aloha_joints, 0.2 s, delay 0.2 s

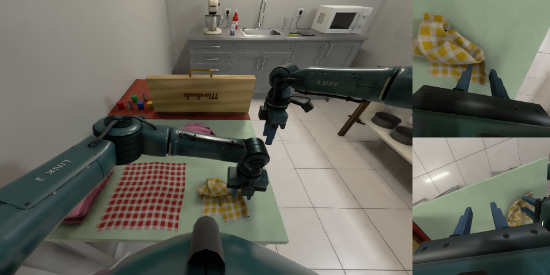R joints 101 35 -112 79 -75 82 -43, 527 -218 963, -9 -2 -100, -99 12 9, 39. L joints 78 -6 -102 81 80 -77 83, 370 -119 846, 0 -1 -100, -12 -99 1, 37. Torso joints 415. Base. Head 0 43. Camera 112 0 1348, 73 0 -68, 0 -100 0
[1.362, -0.111, -1.786, 1.411, 1.392, -1.343, 1.448, 0.33, 1.763, 0.613, -1.946, 1.383, -1.318, 1.423, -0.743, 0.36, 0.415, 0.000, 0.000, 0.000, -0.001, 0.752]

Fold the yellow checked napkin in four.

[1.451, -0.045, -1.716, 1.527, 1.457, -1.419, 1.251, 0.37, 1.763, 0.613, -1.946, 1.383, -1.318, 1.423, -0.743, 0.36, 0.415, 0.000, 0.000, 0.000, -0.001, 0.752]
